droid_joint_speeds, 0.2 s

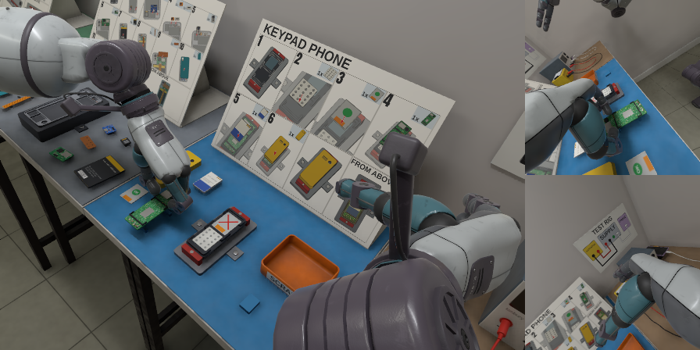R joints 78 64 -16 143 -136 87 -50, 664 -257 293, 66 60 -45, 63 -77 -11, 119, tips 21 -14 152, 30 130 154, 6 130 155. L joints 116 59 -81 118 106 -61 -36, 615 125 36, 0 -1 -100, -1 100 -1, 18, tips 24 -31 134, 26 -83 136, 9 -56 79. Torso joints 276. Camera 321 -302 586, 59 43 -68, 65 -75 9

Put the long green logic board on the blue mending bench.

[0.00, 0.00, 0.00, 0.01, 0.00, 0.01, 0.00, 0.00, 0.000, 0.000, 0.000, 0.000, 0.000, 0.000, 0.000, 0.000, 0.000, -0.06, 0.01, -0.02, 0.01, -0.05, 0.04, -0.02, 0.98, 0.000, 0.000, 0.000, 0.000, 0.000, 0.000, 0.000, 0.000, 0.000, 0.000]
